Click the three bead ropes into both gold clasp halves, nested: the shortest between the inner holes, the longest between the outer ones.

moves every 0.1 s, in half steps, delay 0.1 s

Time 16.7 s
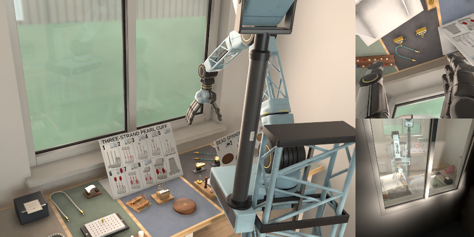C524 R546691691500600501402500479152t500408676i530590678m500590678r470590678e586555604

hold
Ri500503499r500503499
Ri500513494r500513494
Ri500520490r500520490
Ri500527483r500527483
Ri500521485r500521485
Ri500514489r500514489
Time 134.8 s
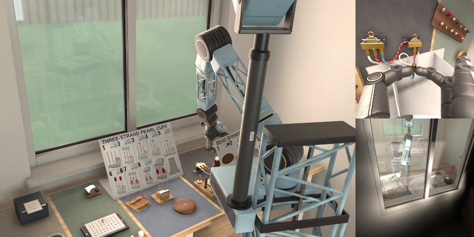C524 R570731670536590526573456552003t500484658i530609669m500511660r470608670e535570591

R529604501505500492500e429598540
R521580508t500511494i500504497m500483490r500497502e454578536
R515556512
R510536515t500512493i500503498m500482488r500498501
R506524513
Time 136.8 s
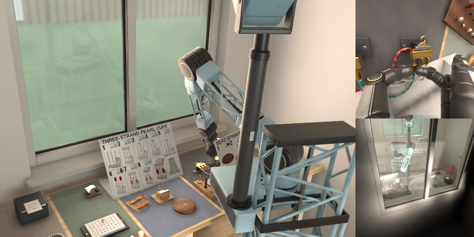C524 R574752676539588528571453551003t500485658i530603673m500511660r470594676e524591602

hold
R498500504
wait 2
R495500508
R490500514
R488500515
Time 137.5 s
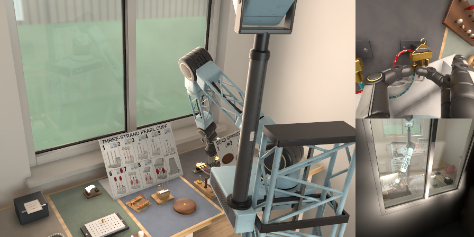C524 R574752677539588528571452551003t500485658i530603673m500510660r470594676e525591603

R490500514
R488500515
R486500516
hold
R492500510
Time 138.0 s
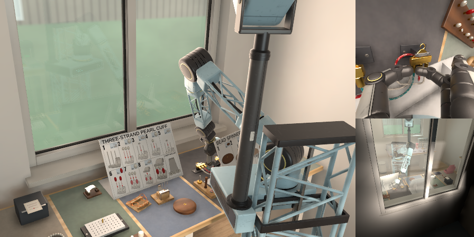C524 R572752679539588527571452551003t500485658i530603673m500510660r470594676e525591603

hold
hold
R497500502
R501500497
hold
R501500497
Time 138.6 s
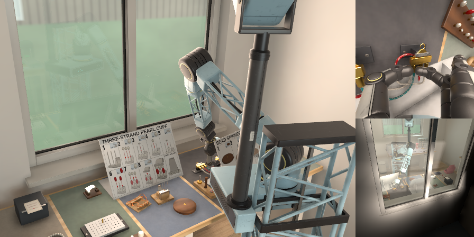C524 R572752679539588528572452551003t500485658i530603673m500510660r470594676e525591603

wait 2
R500500500
R498500501t500511493i500503498m500482489
R497500502t500504498i500501499m500493497
Rt500499500i500501500m500500501
Rm500501500
Rt500499500
Rt500498500i500501500m500502499
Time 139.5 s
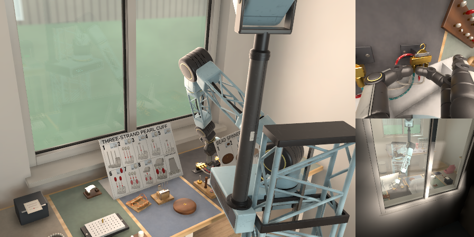C524 R572752679539588528571453551004t500484658i530603674m500511661r470594676e525591603

Rt500496500i500502499m500504500r500504498
Rt500495500i500508494m500507500r500513494
Rt500498500i500508494m500505500r500517491
Ri500514490r500516490
Ri500512491r500516488
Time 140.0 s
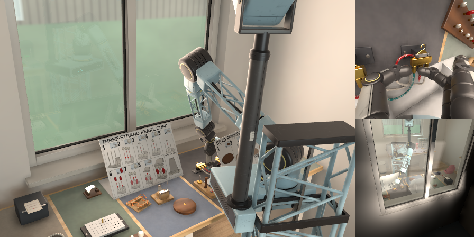C524 R572752679539588528571453551014t500480658i530607671m500518660r470608670e525591603

Rr500513490
Ri500511491r500509493
Ri500511491r500504496
hold
R502498499r500501499
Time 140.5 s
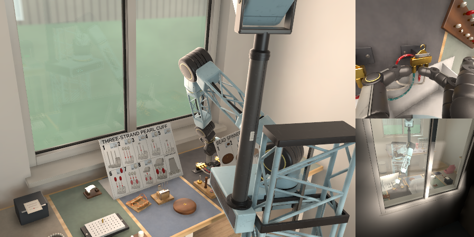C524 R572752679539588528571452551014t500480658i530622659m500518660r470623659e525591603

R500492496i500502498r500505496
R496480490r500505496
R489450486496500505500
R482422483492500510500t500499500m500501500
R480412487489500516500t500495500i500503497m500504500
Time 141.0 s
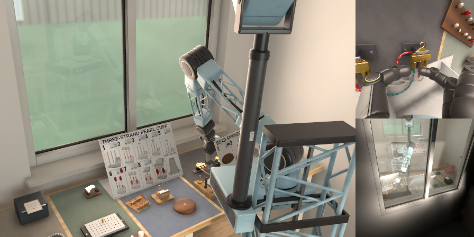C524 R570744677537589526572455552014t500480658i530622659m500518660r470624658e531580600

R479418492485500521500t500492500m500508500e612404498
R478422495482502523500t500489501m500510500e616416500
R478422495480502524500t500488500m500511500e619426501
R479426497482500523500t500490500m500510500
R485440498486498519500t500493500
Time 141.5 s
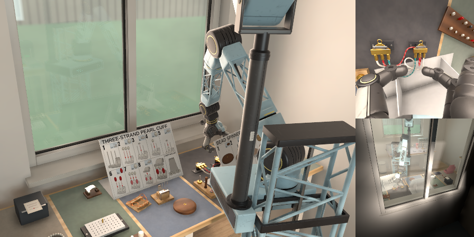C524 R564724674519597514579476556038t500468658i530622659m500530660r470623658e559560598

R488458500490500514500t500496500
R493478500494500509500
hold
hold
R508512502
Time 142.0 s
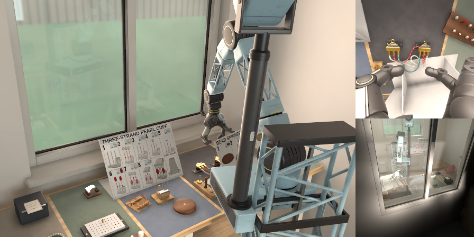C524 R562716674511599508580486558048t500463658i530622659m500535660r470623658e567556598

R521526503
R533542507
R540554508
R548570508
R551584506
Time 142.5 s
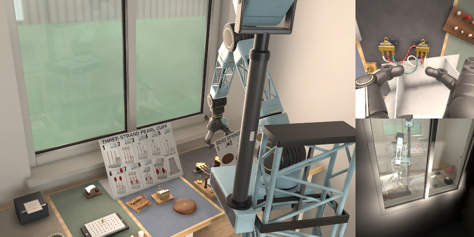C524 R569726675511599508580486558048t500463658i530622659m500535660r470623658e568562607

R541596498
R527598490
R514580489
R507558493
R502534496
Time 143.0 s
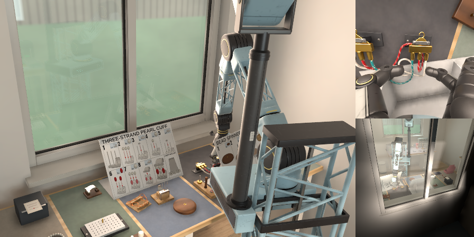C524 R577749674511599508580486558048t500463658i530622659m500535660r470623658e568576621

R500520500
hold
R500502500
hold
hold
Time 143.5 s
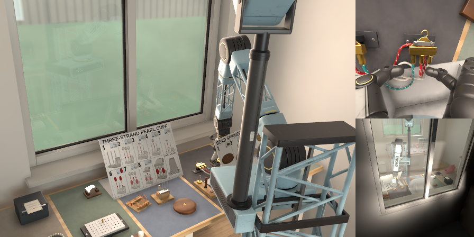C524 R577753674511599508580486558048t500463658i530622659m500535660r470623658e567577623

R498504501
R497508502
R495508503
R494504506
R494502509
R492502510m500499500
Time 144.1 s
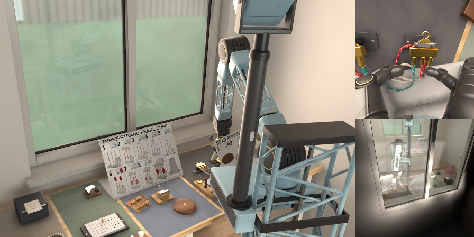C524 R577754674512599508581486558049t500463658i530622659m500535660r470623658e566579623

R490502511
R491502513
hold
Rm500499501
R492500510
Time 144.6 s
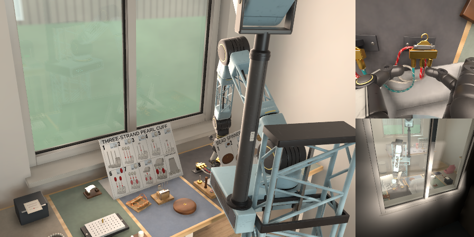C524 R576754675512599508581486557048t500463658i530622659m500534660r470623658e566579624

hold
hold
R491500513
R490500514
R490500514
Rm500500501
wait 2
R494500506
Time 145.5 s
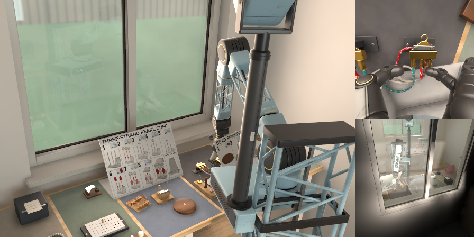C524 R576754675512599508582486556048t500463658i530622659m500534660r470623658e565579623

R498500501
hold
R496496505
R499474503
R499448498
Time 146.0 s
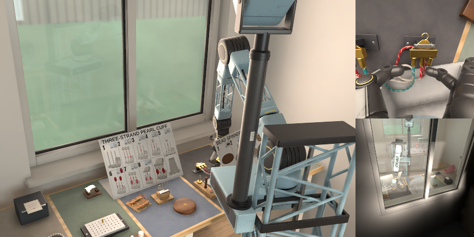C524 R576752674511599508581486557048t500463658i530622659m500535661r470623658e566577622

R487422499m500500499
R476408499m500500499e509438443
R464402504
R460404504
R462416503
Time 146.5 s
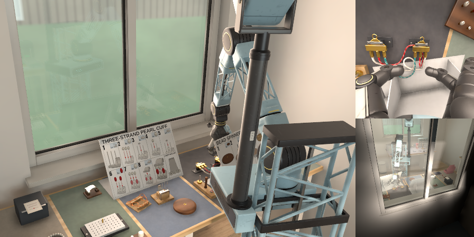C524 R570729675511599509580486558048t500463658i530622659m500534660r470623658e568562607

R468430501
R478450502
R484466501
R491482501
hold
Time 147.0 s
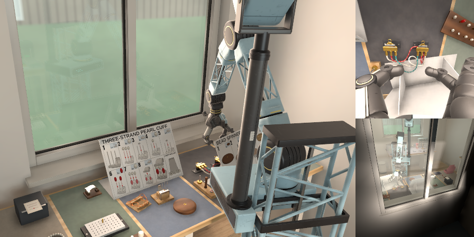C524 R564716675511599508580486558048t500463658i530622659m500534660r470623658e568556599

hold
hold
hold
hold
hold
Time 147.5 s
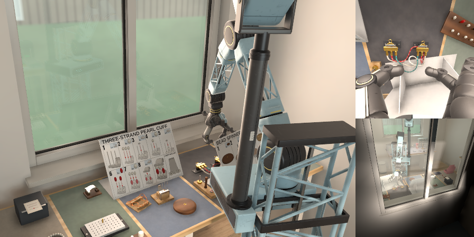C524 R564717675511599508580486558048t500463658i530622659m500534660r470623658e568556599

hold
hold
hold
hold
hold
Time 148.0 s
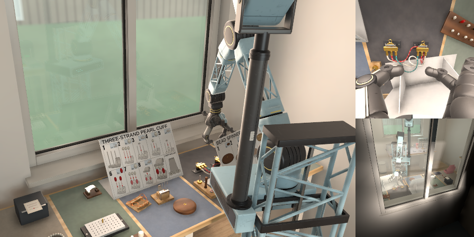C524 R564717675511599508580486558048t500463658i530622659m500534660r470623658e568556599

done
